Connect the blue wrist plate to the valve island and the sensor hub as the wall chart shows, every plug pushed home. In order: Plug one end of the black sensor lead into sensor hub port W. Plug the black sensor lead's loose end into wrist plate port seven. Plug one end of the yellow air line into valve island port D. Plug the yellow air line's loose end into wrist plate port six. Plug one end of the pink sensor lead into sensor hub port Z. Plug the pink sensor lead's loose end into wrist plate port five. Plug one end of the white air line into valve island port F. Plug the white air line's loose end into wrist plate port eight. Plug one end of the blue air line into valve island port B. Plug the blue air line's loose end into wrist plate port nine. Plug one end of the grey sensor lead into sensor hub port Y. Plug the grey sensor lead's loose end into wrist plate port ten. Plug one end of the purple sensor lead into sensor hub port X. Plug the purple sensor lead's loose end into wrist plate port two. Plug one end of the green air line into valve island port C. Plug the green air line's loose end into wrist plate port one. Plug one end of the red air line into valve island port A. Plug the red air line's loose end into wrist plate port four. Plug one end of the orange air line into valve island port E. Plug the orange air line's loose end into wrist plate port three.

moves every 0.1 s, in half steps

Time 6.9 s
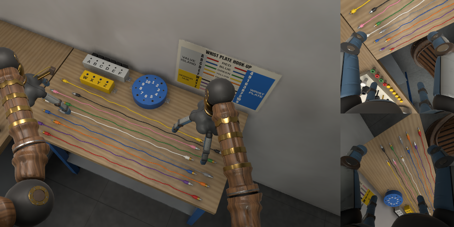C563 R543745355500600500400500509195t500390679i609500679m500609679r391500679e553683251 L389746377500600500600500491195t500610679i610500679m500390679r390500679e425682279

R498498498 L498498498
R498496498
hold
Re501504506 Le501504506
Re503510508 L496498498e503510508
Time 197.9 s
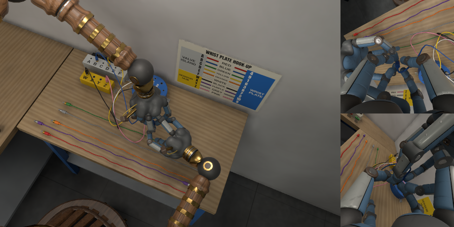C563 R496763371428517567568500573006t500488662i616500677m500514664r373500672e490759235 L496757371513598488401513496029t500524678i525500678m500475678r476500678e402637414

Lt500496501i496500501m500504501r504500501
Lt500497501i497500501m500503501r503500501
Lt500495500i495500500m500505500r505500500
Lt500495500i494500500m500506500r506500500
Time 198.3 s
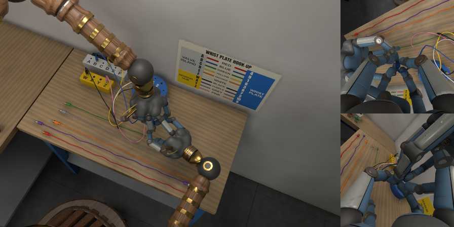C563 R496763371428517567568500573006t500488662i616500677m500514664r373500672e490759235 L496757371513598488401513496023t500520679i523500680m500477679r479500679e401637414

Lt500495500i493500499m500506499r506500500
Lt500497500i493500499m500507499r506500500
Lt500500499i492500498m500507499r502500499
Li492500498m500506499
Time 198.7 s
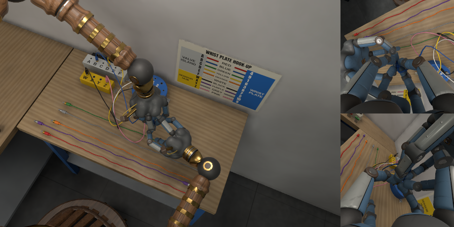C563 R496763371428517567568500573006t500488662i616500677m500514664r373500672e490759235 L496757371513598487401513496014t500517679i520500681m500483680r484500680e401637414

Li491500498m500507499
L496504502i491500498m500507499
Li490500498m500504499
Li489500497m500501499
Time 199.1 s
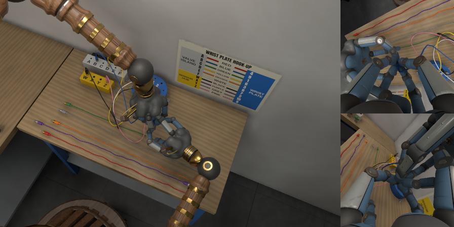C563 R496763371428517567568500573006t500488663i616500677m500514664r373500672e490759235 L496756371513598487401513496011t500518679i517500682m500487680r483500680e401637414

Li488500497
Li487500499
Li487500498
R498494496500500500500 Lt500496499i486500493m500507497r507500497
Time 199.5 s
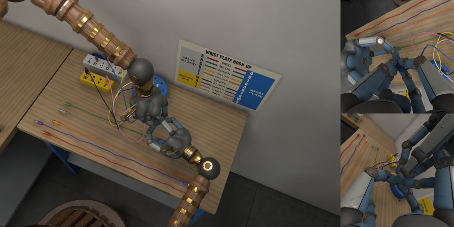C563 R496764371428517567568500573006t500488663i616500677m500514664r373500672e490759235 L496756371513598487401513496012t500518679i512499685m500487680r482500680e401637414

Lt500491495i479501485m500515491r516500491
Lt500485492i472501479m500523486r524500486
Lt500485491i470501479m500524485r525500485
Li471500481
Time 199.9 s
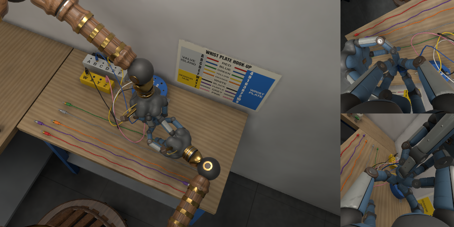C563 R496763371428517567568500573006t500488663i616500677m500514664r373500672e490759235 L496756371513598487401513496007t500516678i511500682m500489678r484500679e401637414

hold
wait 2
Rt500505495m500491494r499500499
Rt500501500m500499500r499500500
Rt500499500m500501500r499500500
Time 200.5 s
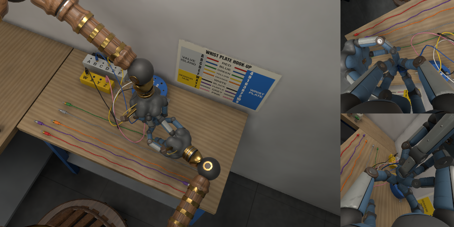C563 R496763371428517567568500573007t500488664i616500677m500514664r374500673e490759235 L496756371513598487401513496007t500516678i511500682m500489679r484500679e401637414

Rt500498500m500502500
Rt500497499m500503499
Rt500497499
Rt500491499i511500494m500507499r492500495
